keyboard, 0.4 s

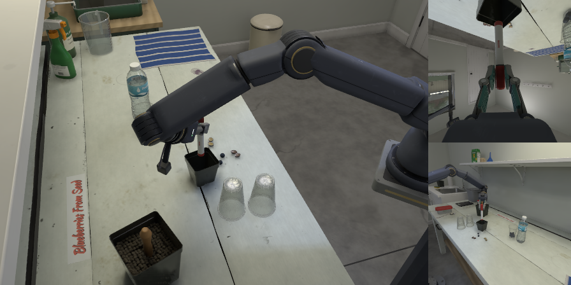R -36 573 693, 37 57 73, -89 -1 45, 19. Camera 771, 0 67 74, 100 0 0

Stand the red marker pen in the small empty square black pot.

> d1 f41 w1 x19
